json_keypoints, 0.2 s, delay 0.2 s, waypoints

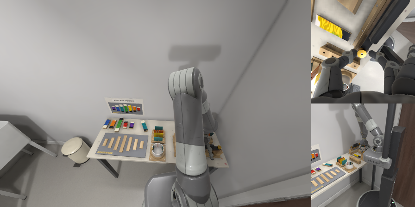R 358 -219 131, 0 0 -100, -95 -30 0, 32, tips 0 -29 175, 30 124 157, 0 27 178, -30 122 160. Base. Camera 23 146 922, 73 -10 -67, -13 -99 0
{"arm": {"points": [357.9, -218.8, 250.7, 383.0, -211.3, 130.7, 333.2, -227.0, 130.7], "thumb": [0.0, -28.9, 175.4], "index": [30.3, 124.2, 157.2], "middle": [0.0, 26.5, 178.0], "ring": [-30.3, 121.9, 159.6]}, "base": [0.0, 0.0, 0.000]}

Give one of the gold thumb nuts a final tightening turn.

{"arm": {"points": [359.7, -219.2, 250.7, 383.0, -212.2, 130.8, 337.3, -226.5, 130.6], "thumb": [0.0, -30.5, 175.5], "index": [30.3, 124.2, 157.3], "middle": [0.0, 19.5, 178.0], "ring": [-30.3, 124.4, 157.2]}, "base": [0.4, 0.0, 0.000]}
